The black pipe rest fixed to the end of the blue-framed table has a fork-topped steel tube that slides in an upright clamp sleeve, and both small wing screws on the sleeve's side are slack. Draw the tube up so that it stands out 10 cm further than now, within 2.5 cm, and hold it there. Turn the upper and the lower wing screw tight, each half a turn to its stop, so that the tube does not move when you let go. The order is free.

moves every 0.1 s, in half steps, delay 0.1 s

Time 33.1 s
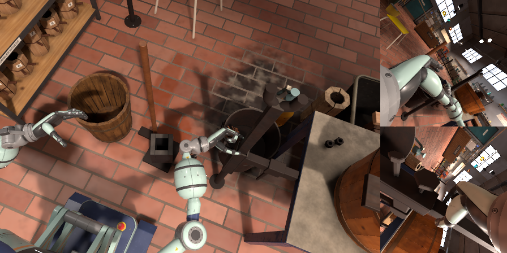C567 R565750339593496462538500593030t515514625i516575625m506544574r490540566e514749251 L414717338592492462462504408096t515512623i521394624m504394625r487393622e305778308

Rt500505500
Rt500505500
Rt500505500
Rt500505500
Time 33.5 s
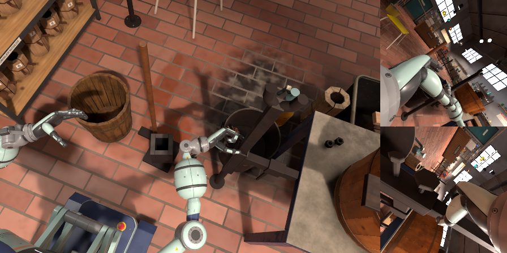C567 R564749339593496462538500593025t515519625i516576625m506544574r490540566e514749251 L414717338592492462462504408096t515512623i521394624m504394625r487393622e305778308

Rt500505500
Rt500505500
Rt500505500
Rt500503499i500497500
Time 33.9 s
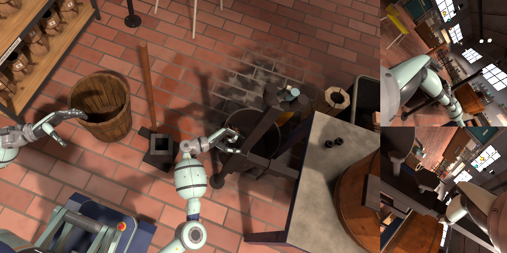C567 R565749339593496462538500593021t515524625i516576625m506544574r490540566e514749251 L414717338592492462462504408096t515512623i521394624m504394625r487393622e305778308

Rt501516495i501483497m500500498r500500499
Rt502529489i503470491m500500497r500500497
Rt504536485i505465487m500500497
Rm500500497r500500497
